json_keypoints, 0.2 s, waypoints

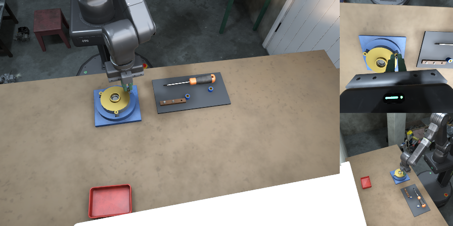R 514 94 78, 0 0 -100, -13 99 0, 8. Base. Camera 986 120 750, -46 13 -88, 18 98 6
{"arm": {"points": [514.3, 94.7, 198.0, 516.0, 80.5, 78.0, 512.5, 108.1, 77.9]}, "base": [0.0, 0.0, 0.000]}

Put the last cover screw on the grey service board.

{"arm": {"points": [514.1, 94.7, 203.2, 515.3, 84.2, 83.2, 512.8, 104.3, 83.1]}, "base": [-0.1, -0.1, 0.000]}
